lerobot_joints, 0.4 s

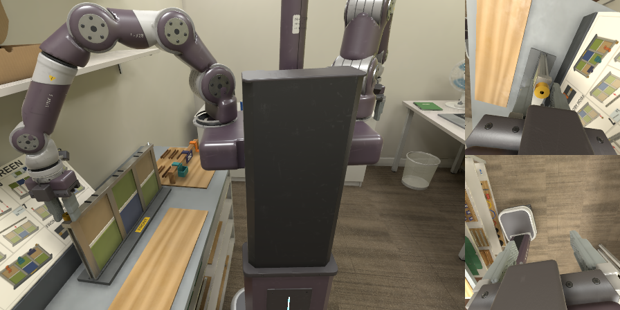R joints 35 17 19 125 0 19 -35, 295 -355 333, 0 0 -100, 0 -100 0, 94. L joints 117 34 38 73 0 35 63, -136 578 260, 0 0 -100, 0 100 0, 32. Torso joints 918. Base. Camera -637 115 683, 88 4 -47, 2 -100 -5
{"right_j1.pos": 35.3, "right_j2.pos": 17.1, "right_j3.pos": 18.9, "right_j4.pos": 125.0, "right_j5.pos": 0.0, "right_j6.pos": 19.2, "right_j7.pos": -35.4, "right_grip.pos": 100, "left_j1.pos": 116.7, "left_j2.pos": 34.4, "left_j3.pos": 38.1, "left_j4.pos": 72.8, "left_j5.pos": 0.0, "left_j6.pos": 34.5, "left_j7.pos": 63.2, "left_grip.pos": 34, "t1.pos": 917.8, "forward.pos": 0.0, "left.pos": 0.0, "turn_left.pos": 0.0}

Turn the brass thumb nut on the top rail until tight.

{"right_j1.pos": 35.3, "right_j2.pos": 17.6, "right_j3.pos": 17.8, "right_j4.pos": 125.6, "right_j5.pos": 0.0, "right_j6.pos": 19.0, "right_j7.pos": -35.4, "right_grip.pos": 100, "left_j1.pos": 116.6, "left_j2.pos": 33.4, "left_j3.pos": 40.3, "left_j4.pos": 70.9, "left_j5.pos": -0.1, "left_j6.pos": 35.3, "left_j7.pos": 118.7, "left_grip.pos": 34, "t1.pos": 917.4, "forward.pos": -0.1, "left.pos": 0.0, "turn_left.pos": 0.0}
